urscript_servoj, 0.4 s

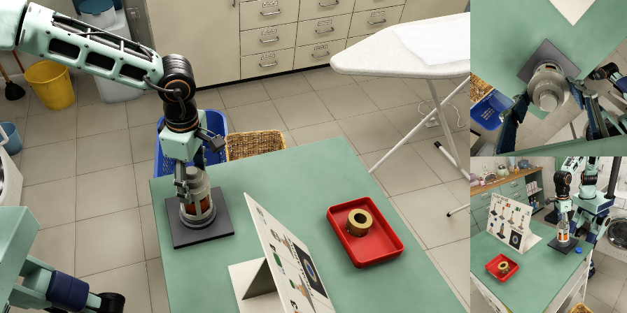R joints -53 28 -34 100 18 58 30, 466 220 994, 0 0 -100, -30 -95 0, 75. Torso joints 354. Camera 588 -320 1652, -3 69 -73, 100 2 -2
servoj([-0.9201, 0.4873, -0.5867, 1.7396, 0.3091, 1.0078, 0.5275])
rq_move(116)
set_torso([0.354])

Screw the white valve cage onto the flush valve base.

servoj([-1.0467, 0.5455, -0.7795, 1.7363, 0.4517, 1.0473, 1.2798])
rq_move(140)
